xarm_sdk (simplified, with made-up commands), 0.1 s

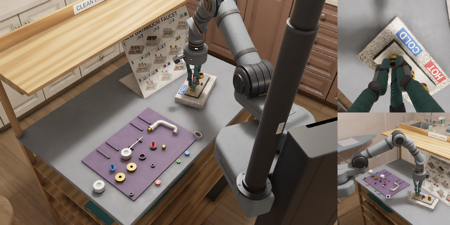R 631 50 83, 0 0 -100, 68 74 0, 14. Base. Camera -472 540 1072, 68 -23 -70, -32 -95 0
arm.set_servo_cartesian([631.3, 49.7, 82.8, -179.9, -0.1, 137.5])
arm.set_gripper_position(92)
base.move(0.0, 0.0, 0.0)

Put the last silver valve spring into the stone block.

arm.set_servo_cartesian([631.3, 49.8, 82.5, -179.9, -0.1, 137.5])
arm.set_gripper_position(0)
base.move(-0.2, -0.1, 0.0)
